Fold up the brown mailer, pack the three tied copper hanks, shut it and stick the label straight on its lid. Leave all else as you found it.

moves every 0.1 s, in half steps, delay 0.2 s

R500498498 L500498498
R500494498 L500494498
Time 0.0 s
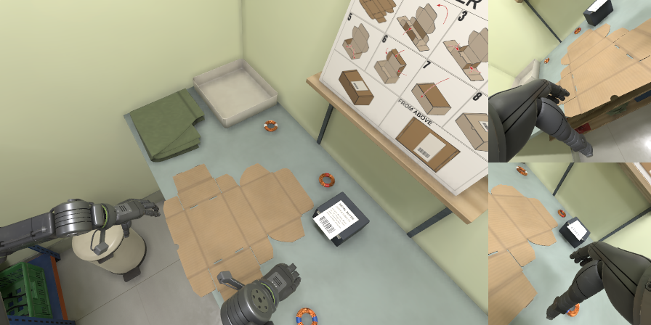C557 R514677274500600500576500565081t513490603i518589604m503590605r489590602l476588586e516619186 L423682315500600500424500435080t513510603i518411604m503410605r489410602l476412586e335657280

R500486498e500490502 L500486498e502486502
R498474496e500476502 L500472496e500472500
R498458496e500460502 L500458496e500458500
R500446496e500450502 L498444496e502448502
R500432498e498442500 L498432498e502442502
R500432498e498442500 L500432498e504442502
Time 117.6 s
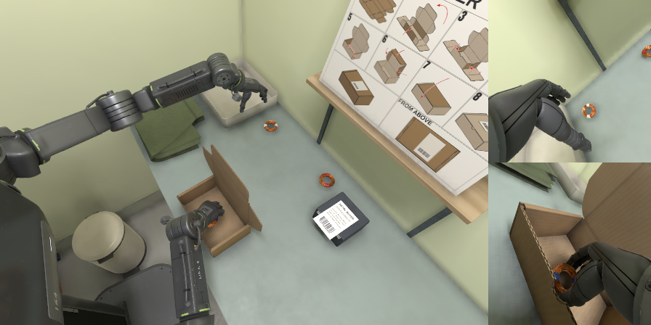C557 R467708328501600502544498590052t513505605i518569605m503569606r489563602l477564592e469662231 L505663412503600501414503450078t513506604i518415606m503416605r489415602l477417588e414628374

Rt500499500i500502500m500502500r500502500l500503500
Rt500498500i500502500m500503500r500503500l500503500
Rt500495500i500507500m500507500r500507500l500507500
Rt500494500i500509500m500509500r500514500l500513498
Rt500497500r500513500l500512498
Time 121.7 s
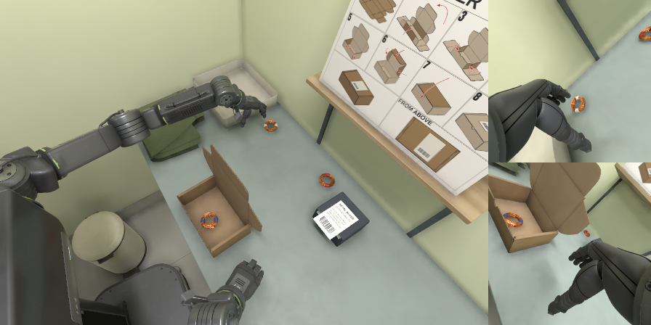C557 R494681275501600502551498586077t512494604i518584605m503584605r489585602l476584588e478643178 L505683412503600501413503450078t513506604i518415606m503416605r489415602l477417588e414649374

L496504498
hold
hold
R498500498
hold
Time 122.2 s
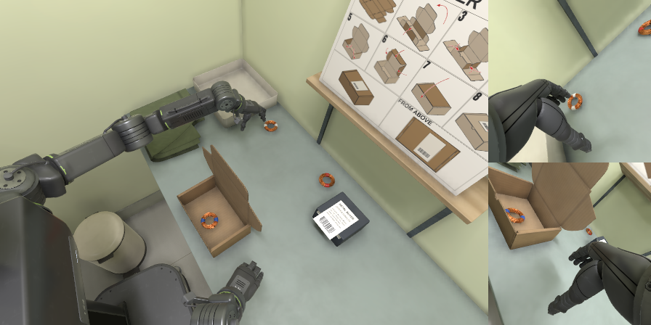C557 R494684275501600502551498586077t512494604i518584605m503584605r489585602l476584588e478647179 L505686412503600501414503450078t513506604i518415606m503416605r489415602l477417588e413652374

hold
B506500501
B517500502
B529499504
L506506503500500502500 B538499505
B542499506
B540500505
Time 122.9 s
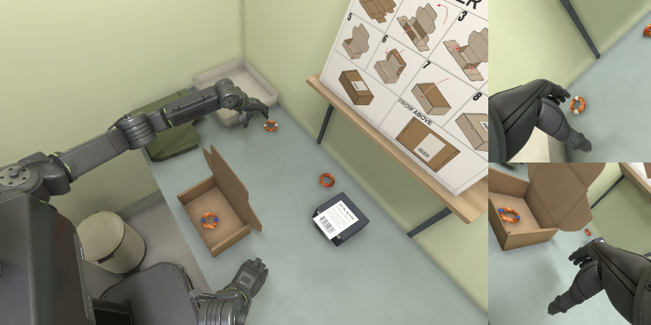C557 R501683279501600502550498587077t512494604i518584605m503584605r489585602l476584588e489647184 L511686416503600501414503449078t513506604i518415606m503416605r489415602l477417588e423652379

B532500504
B520500503
hold
hold
hold
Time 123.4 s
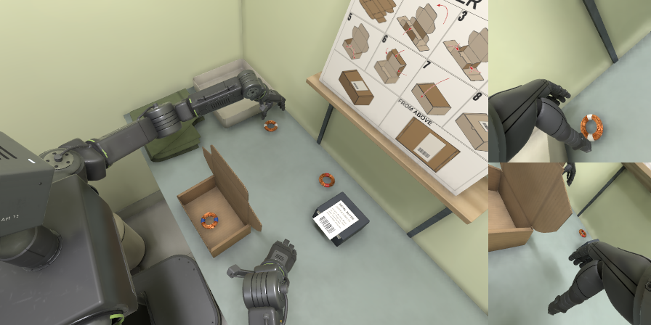C557 R517684289501600502548498587077t512494604i518584605m503584605r489585602l476584588e503646192 L525687427502600501415502448078t513506604i518415606m503416605r489415602l477417588e433652386

hold
hold
hold
hold
hold
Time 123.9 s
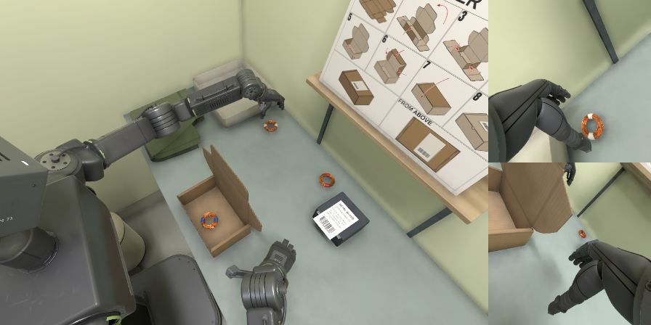C557 R516684289501600502549498587077t512494604i518584605m503584605r489585602l476584588e502647192 L524687426502600501415502448078t513506604i518415606m503416605r489415602l477417588e433652386

L498536504
L499576512
L499600514
L497596514
L497580508
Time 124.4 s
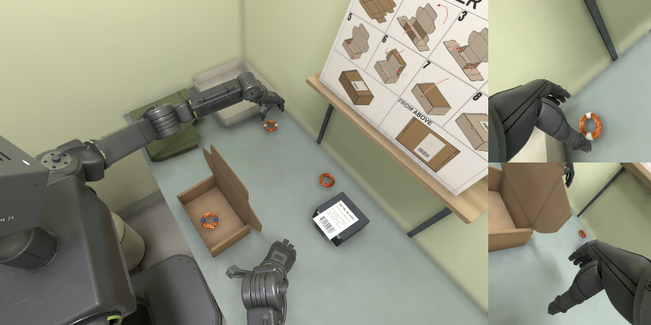C557 R516684288501600502549498587077t512494604i518584605m503584605r489585602l476584588e502647192 L524694427502600501415502448078t513506604i518415606m503416605r489415602l477417588e435654384

L496562502
L496538500
L496520498
hold
L496500498t500497500i500502500m500503500r500502500l500503501
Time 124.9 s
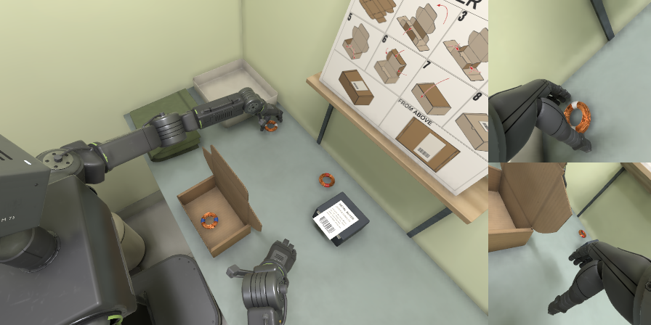C557 R516684289501600502549498587077t512494604i518584605m503584605r489585602l476584588e502647192 L524709429502600501415502448078t513506604i518415606m503416605r489415602l477417588e438657380

Lt500491500i500508500m500508500r500507500l500508503
Lt500488500i500511500m500512500r500511500l500512503
Lt500489500i500510500m500512500r500511500l499512501
Lt500489500i500510500m500512500r500511500l499509499
Lt500493500i500511500m500512500r500511500
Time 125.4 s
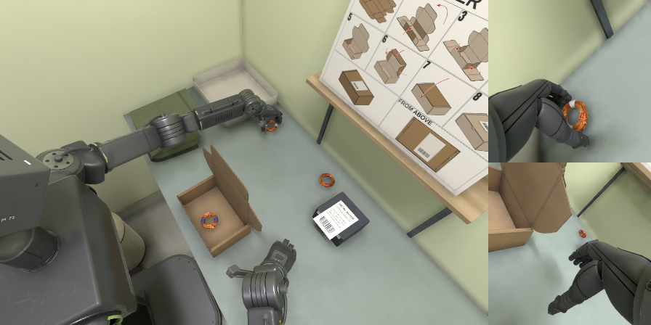C557 R516684289501600502549498587077t512494604i518584605m503584605r489585602l476584588e502647192 L524709429502600501415502448058t513496605i518425606m503425605r489424602l478429593e438657380

Lt500498500i500499500m500501500r500504500l500496499
Lt500489499i500500499m500500499
Lt500480498i499503499m500501498
Lt501480498i499507500m501505499
Lt501481498i499511500m501509499r500501500l500501500
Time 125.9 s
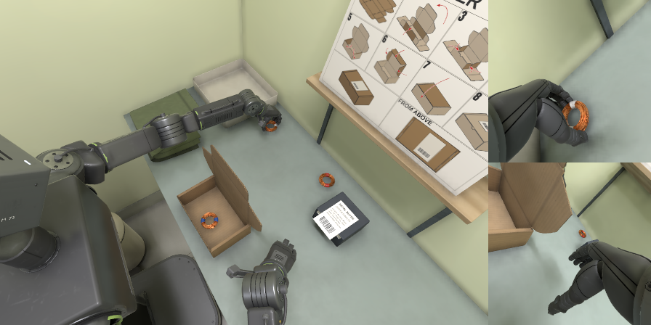C557 R516684289501600502549498587077t512494604i518584605m503584605r489585602l476584588e502647192 L524709429502600501415502448052t513493604i518428605m503428605r489433602l477432592e438657380

Li500513499m501510499r500503500l500502500
hold
Li500511499
hold
Lr500503499
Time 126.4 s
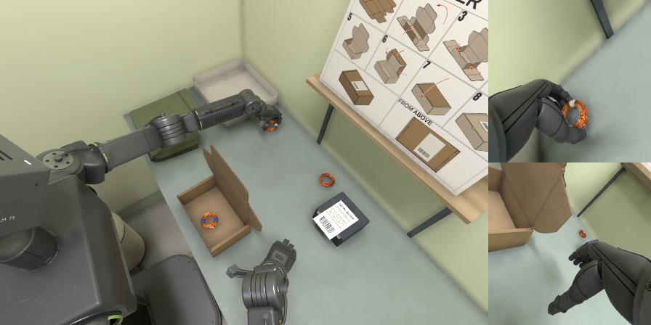C557 R516684289501600502549498587077t512494604i518584605m503584605r489585602l476584588e502647192 L524709429502600501415502448050t513492605i518429605m503429605r489435602l477433592e438657380

hold
hold
hold
L496496498
L496494500
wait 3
R543498486500514500500 L493460493
R591498472500526500500 L487422491
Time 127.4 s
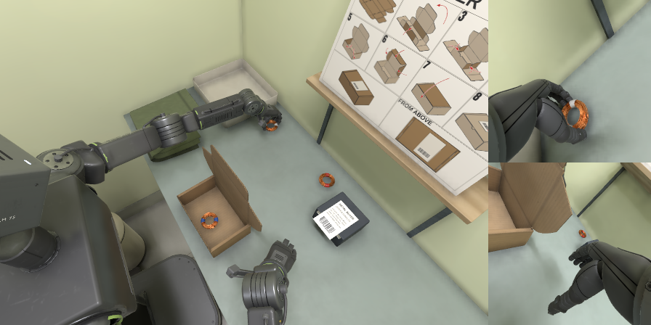C557 R516684289501600502549498587077t512494604i518584605m503584605r489585602l476584588e502647192 L524709429502600501415502448050t513492605i518429605m503429605r489435602l477433592e438657380

R626498459500536500500 L481396486
R635498456500540500500 L473392485
R639496456500542498500 L458404478500504500500
R641496457500542498500 L435422468500506500500e422500545
R641496457500542498500 L406446455500510500500e389512548
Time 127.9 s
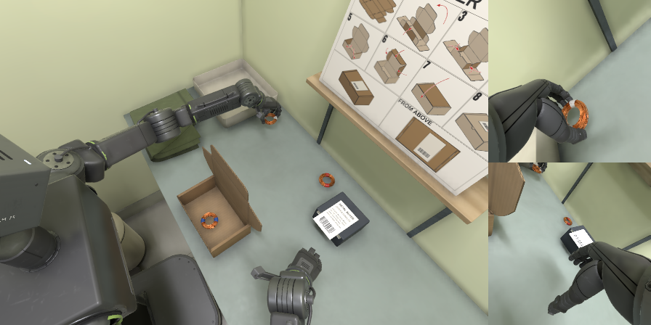C557 R536684282501600501565499576077t512494604i518584605m503584605r489585602l476584588e502645191 L521693427502600502415503448050t513492605i518429605m503429605r489435602l477433592e429656387

R639496456500542496500 L380468447498512500500e365516546
R639496456500542496500 L365482439498514500500t500480497i499510499r501501500e354512539
R639496456500540496500 L357488437498516502500
R641496457500540498500 L355492435498516502500
R641496457500542498500 L365492437498516502500
